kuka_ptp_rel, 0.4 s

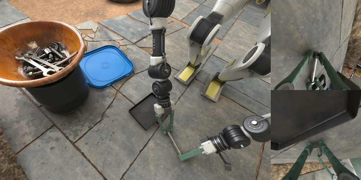R joints 57 9 -66 49 -6 -4 14, 470 2 24, 32 56 -76, -86 51 2, 24. L joints 51 16 -56 53 7 -3 -65, 537 138 29, 58 -36 -73, 61 -40 68, 22. Torso joints 21. Camera 792 -38 747, -47 -29 -83, -62 78 8

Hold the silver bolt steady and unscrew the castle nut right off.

R: PTP_REL {A1 -0.09, A2 -0.08, A3 0.02, A4 0.11, A5 0.24, A6 -0.47, A7 -0.04}
R: GRIP(0.5)
L: GRIP(0.0)
